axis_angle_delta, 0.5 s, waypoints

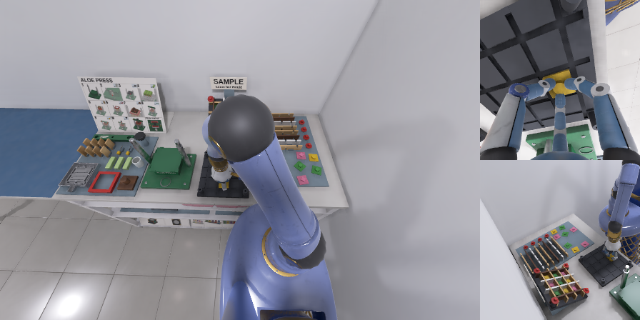R 336 237 38, 1 0 -100, -66 75 0, 20, tips 0 -17 147, 15 8 145, -17 10 146. Base. Head 1 57. Camera 10 153 735, 54 1 -84, 2 -100 0

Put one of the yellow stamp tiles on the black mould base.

position: -0.1 -0.1 0.1; rotation: -0.03 0.04 -1.00 0.3; gripper: 0.5; thumb: 0.0 0.5 -0.2; index: -0.2 -0.2 -0.1; middle: 0.6 -0.4 -0.3
base: 0.0 0.0 0.0
